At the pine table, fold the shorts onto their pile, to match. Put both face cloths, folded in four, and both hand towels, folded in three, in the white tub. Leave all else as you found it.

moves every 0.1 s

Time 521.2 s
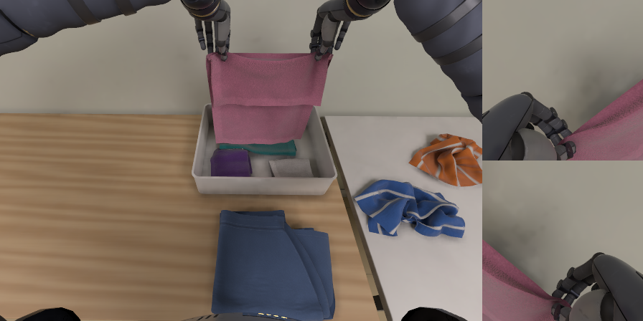C553 R546562372500599512492488599002t516543623i522560626m504560626r487554622l473555609e606555303 L491562372500599512492512401002t519457623i521439626m504441625r487447622l472446609e415526309 E500553

R500519499e500519500 L500519500e501520500
R501520499e500520500 L500520499e500521500
R500520500e500520500 L500520499e500520500
R500518500e499519500 L499518500e500519500
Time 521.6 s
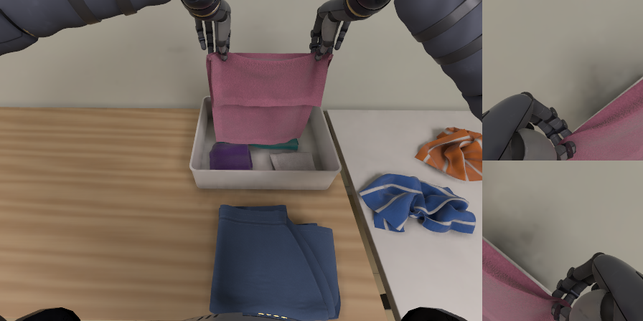C553 R546562373500599512492488599002t516543623i522560626m504560626r487554622l473555609e606556303 L491562372500599512492512401002t519457623i521439626m504441625r487447622l472446609e415527310 E500553

R500513500e499516501 L499513500e501516499
Re499509501 Le501509499
R500500499 L500500499
hold
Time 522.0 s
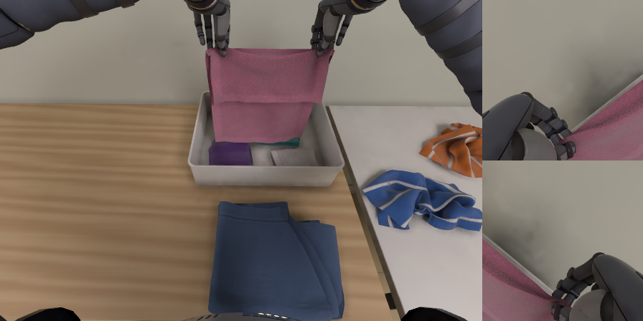C553 R546559373500599512492488599002t516543623i522560626m504560626r487554622l473555609e606555303 L491559372500599512492512401002t519457623i521439626m504441625r487447622l472446609e415526309 E500553

L500501499
hold
hold
hold
